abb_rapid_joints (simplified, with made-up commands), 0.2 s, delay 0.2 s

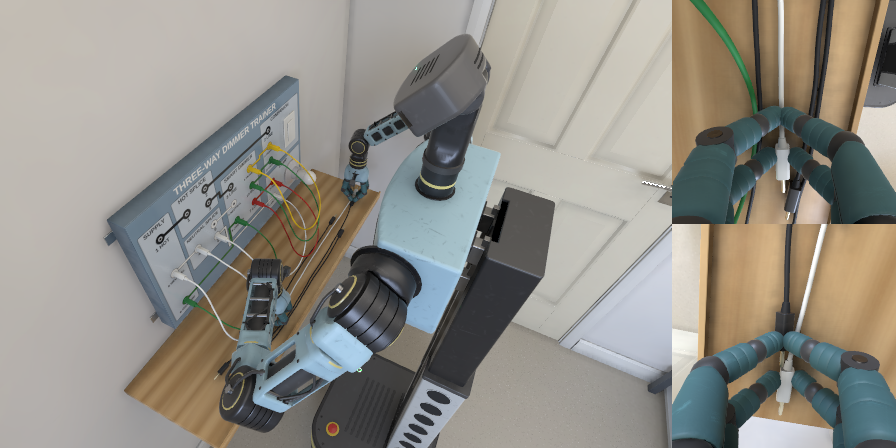R joints 64 79 -106 90 89 -49 -2, 361 -458 20, -2 7 -100, 98 21 0, 0, tips 19 -7 130, 19 7 129, -19 13 131, -19 -10 131. L joints 32 34 -71 105 43 -81 67, 353 85 21, 0 -8 -100, -100 -5 0, 0, tips 18 3 131, 19 -7 133, -19 -13 130, -19 10 130. Torso joints 798. Base. Camera 2 545 1016, 26 -62 -74, -90 -43 5
T_ROB_R: MoveAbsJ [63.8,79.2,-105.7,90.1,89.0,-48.7,-1.6], v10, fine, tool0;
T_ROB_R: g_MoveTo 0.0;
T_ROB_R: Set_thumb [18.6,-7.4,129.8];
T_ROB_R: Set_index [18.6,6.9,129.4];
T_ROB_R: Set_middle [-18.6,13.1,131.4];
T_ROB_R: Set_ring [-18.6,-9.6,130.9];
T_ROB_L: MoveAbsJ [32.1,34.1,-70.8,105.3,43.1,-81.4,67.4], v10, fine, tool0;
T_ROB_L: g_MoveTo 0.0;
T_ROB_L: Set_thumb [18.4,2.7,131.5];
T_ROB_L: Set_index [18.6,-7.5,132.6];
T_ROB_L: Set_middle [-18.6,-12.5,130.2];
T_ROB_L: Set_ring [-18.6,10.2,130.3];
Set_torso [798.2];
Set_base [0.0,0.0,0.0];

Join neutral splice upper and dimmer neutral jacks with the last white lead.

T_ROB_R: MoveAbsJ [65.0,81.1,-104.6,92.4,88.5,-51.2,-1.2], v50, fine, tool0;
T_ROB_R: Set_thumb [18.5,2.7,125.1];
T_ROB_R: Set_index [18.6,-7.7,121.9];
T_ROB_R: Set_middle [-18.6,-8.2,121.7];
T_ROB_R: Set_ring [-18.6,9.5,121.2];
T_ROB_L: MoveAbsJ [32.8,34.7,-69.9,107.8,44.1,-83.7,68.1], v50, fine, tool0;
T_ROB_L: Set_thumb [18.4,-12.1,123.3];
T_ROB_L: Set_index [18.6,16.1,119.8];
T_ROB_L: Set_middle [-18.6,4.7,122.5];
T_ROB_L: Set_ring [-18.6,-7.4,121.7];
